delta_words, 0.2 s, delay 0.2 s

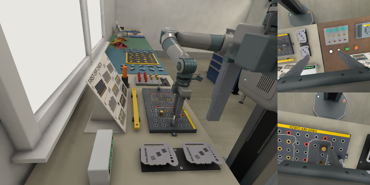R 228 463 630, 0 100 0, 8 0 -100, 35. L 165 172 162, 0 100 0, 7 0 -100, 128. Base. Camera 485, 3 49 87, 100 -6 0

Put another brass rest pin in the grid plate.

R left 3 up 61 away 32 L right 0 tipaway 0 B500500500
